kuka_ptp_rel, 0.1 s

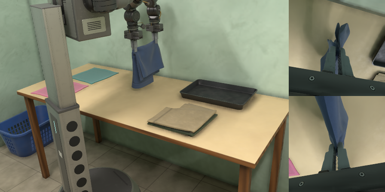R joints 93 -16 -112 87 -68 5 -8, 421 90 295, 0 0 -100, 35 -94 0, 6. L joints 96 8 -128 62 -58 22 -10, 640 172 294, 0 0 -100, 35 -94 0, 7. Torso joints 941. Base. Camera -580 -1537 797, 50 77 -39, 82 -56 -6

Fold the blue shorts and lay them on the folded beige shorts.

R: GRIP(4.4)
L: GRIP(2.5)
